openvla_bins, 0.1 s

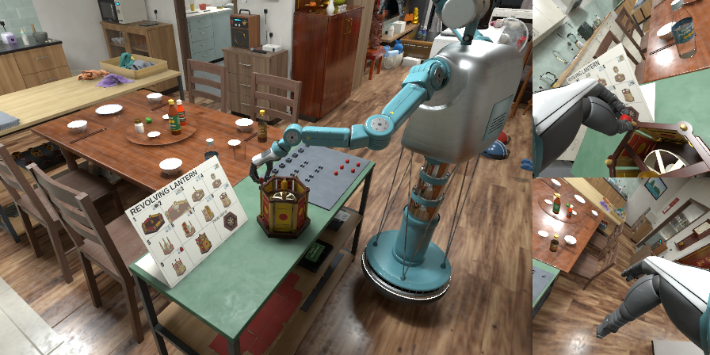R 587 -775 1583, 1 83 55, -62 -43 66, 96, tips 15 -12 123, 21 106 124, 4 106 125. L -19 3 1277, -4 82 58, 100 0 8, 11, tips 14 -33 126, 20 -58 127, 4 -58 127. Base. Camera 927, 0 -83 -55

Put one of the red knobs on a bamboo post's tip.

128 128 128 128 128 128 255 128 128 128 128 128 128 128 128 128 128 128 129 126 129 127 0 128 128 128 128 128 128 128 128 128 128 128 128
